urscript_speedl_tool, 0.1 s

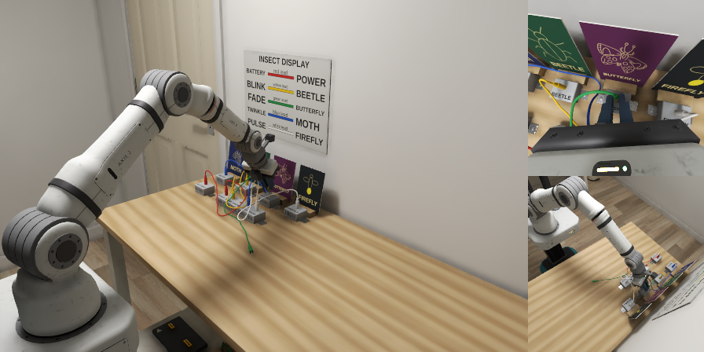R 12 568 1332, 28 84 46, 85 1 -53, 10. Base. Camera 1465, 0 37 93, 100 1 0

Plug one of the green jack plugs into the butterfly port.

speedl(in_tool([-0.025, 0.000, 0.025, 0.00, 0.00, 0.00]), a=5)
rq_move(255)
set_base([0.000, 0.000, 0.00])
